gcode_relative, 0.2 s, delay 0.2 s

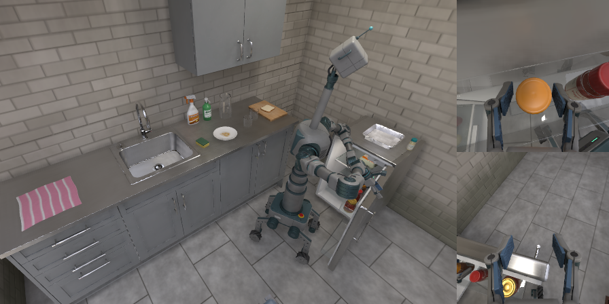R 494 -142 232, 75 2 -66, 3 -100 1, 62. L 461 154 -28, 61 -35 -72, -50 -87 0, 62. Base. Camera 184 -1456 1331, -38 69 -62, 88 48 0

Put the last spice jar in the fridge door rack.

T2 G91 G1 X-2.6 Y1.2 Z13.2 A0.0 B0.0 C0.0 S61.7
